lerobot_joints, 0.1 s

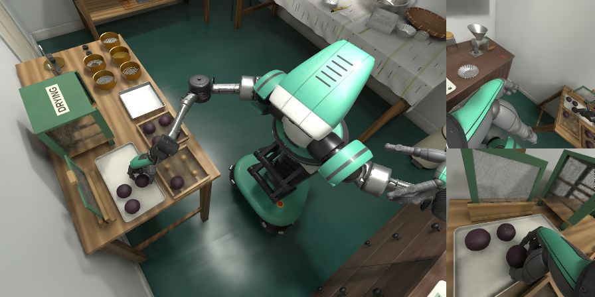R joints 105 41 -78 86 -132 81 -84, 732 -208 19, 23 23 -95, 70 -71 0, 34, tips 16 13 124, 15 79 125, 7 44 72, -10 40 64, -21 40 57. L joints 75 116 31 108 -48 110 -74, 243 286 432, 46 -63 -63, -66 -72 24, 96, tips 15 12 123, 21 -106 124, 4 -106 125, -13 -107 122, -28 -104 102. Torso joints 85. Base. Camera 726 227 891, -34 -38 -86, -82 57 8
{"right_j1.pos": 105.0, "right_j2.pos": 41.2, "right_j3.pos": -77.8, "right_j4.pos": 85.7, "right_j5.pos": -132.3, "right_j6.pos": 80.7, "right_j7.pos": -84.1, "right_grip.pos": 35, "right_thumb_x.pos": 15.6, "right_thumb_y.pos": 12.9, "right_thumb_z.pos": 124.1, "right_index_x.pos": 15.0, "right_index_y.pos": 79.2, "right_index_z.pos": 125.2, "right_middle_x.pos": 6.5, "right_middle_y.pos": 43.7, "right_middle_z.pos": 71.7, "right_ring_x.pos": -10.1, "right_ring_y.pos": 40.3, "right_ring_z.pos": 63.7, "right_little_x.pos": -21.1, "right_little_y.pos": 39.8, "right_little_z.pos": 57.4, "left_j1.pos": 75.3, "left_j2.pos": 115.8, "left_j3.pos": 31.2, "left_j4.pos": 108.3, "left_j5.pos": -47.7, "left_j6.pos": 109.7, "left_j7.pos": -74.2, "left_grip.pos": 100, "left_thumb_x.pos": 15.0, "left_thumb_y.pos": 12.0, "left_thumb_z.pos": 123.1, "left_index_x.pos": 21.1, "left_index_y.pos": -105.6, "left_index_z.pos": 124.2, "left_middle_x.pos": 3.9, "left_middle_y.pos": -106.2, "left_middle_z.pos": 125.3, "left_ring_x.pos": -12.6, "left_ring_y.pos": -106.9, "left_ring_z.pos": 121.5, "left_little_x.pos": -28.2, "left_little_y.pos": -104.4, "left_little_z.pos": 102.2, "t1.pos": 84.8, "forward.pos": 0.0, "left.pos": 0.0, "turn_left.pos": 0.0}

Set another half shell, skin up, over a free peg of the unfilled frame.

{"right_j1.pos": 107.0, "right_j2.pos": 41.4, "right_j3.pos": -76.8, "right_j4.pos": 86.5, "right_j5.pos": -130.9, "right_j6.pos": 83.3, "right_j7.pos": -85.1, "right_grip.pos": 19, "right_thumb_x.pos": 14.8, "right_thumb_y.pos": 20.2, "right_thumb_z.pos": 123.4, "right_index_x.pos": 16.0, "right_index_y.pos": 72.2, "right_index_z.pos": 125.2, "right_middle_x.pos": 6.5, "right_middle_y.pos": 43.7, "right_middle_z.pos": 68.7, "right_ring_x.pos": -10.1, "right_ring_y.pos": 40.3, "right_ring_z.pos": 60.7, "right_little_x.pos": -20.5, "right_little_y.pos": 39.3, "right_little_z.pos": 55.6, "left_j1.pos": 75.4, "left_j2.pos": 115.9, "left_j3.pos": 31.3, "left_j4.pos": 108.2, "left_j5.pos": -47.7, "left_j6.pos": 109.9, "left_j7.pos": -74.2, "left_grip.pos": 100, "left_thumb_x.pos": 15.0, "left_thumb_y.pos": 12.0, "left_thumb_z.pos": 123.1, "left_index_x.pos": 21.1, "left_index_y.pos": -105.6, "left_index_z.pos": 124.2, "left_middle_x.pos": 3.9, "left_middle_y.pos": -106.2, "left_middle_z.pos": 125.3, "left_ring_x.pos": -12.6, "left_ring_y.pos": -106.9, "left_ring_z.pos": 121.5, "left_little_x.pos": -28.2, "left_little_y.pos": -104.4, "left_little_z.pos": 102.2, "t1.pos": 84.8, "forward.pos": 0.0, "left.pos": -0.2, "turn_left.pos": 0.0}
